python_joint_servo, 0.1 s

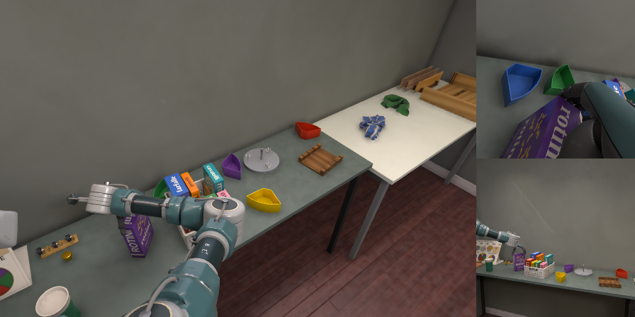R joints 64 29 -79 96 31 -87 85, 598 -53 167, 0 0 -100, 94 -33 0, 96, tips 15 -18 120, 21 110 122, 4 106 125, -13 106 121, -28 89 109. Torso joints 783. Base. Camera -78 -241 921, 74 -20 -65, -26 -96 -1
arm.servo_j([1.119, 0.508, -1.370, 1.679, 0.533, -1.513, 1.480])
arm.gripper.move(0.096)
arm.move_thumb(0.015, -0.018, 0.120)
arm.move_index(0.021, 0.110, 0.122)
arm.move_middle(0.004, 0.106, 0.125)
arm.move_ring(-0.013, 0.106, 0.121)
arm.move_little(-0.028, 0.089, 0.109)
torso.move(0.783)
base.move(0.000, 0.000, 0.000)

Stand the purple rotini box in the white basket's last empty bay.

arm.servo_j([1.118, 0.507, -1.372, 1.678, 0.530, -1.512, 1.481])
arm.gripper.move(0.094)
arm.move_thumb(0.015, 0.004, 0.126)
arm.move_index(0.021, 0.101, 0.125)
arm.move_middle(0.004, 0.102, 0.126)
arm.move_ring(-0.013, 0.102, 0.122)
arm.move_little(-0.028, 0.102, 0.103)
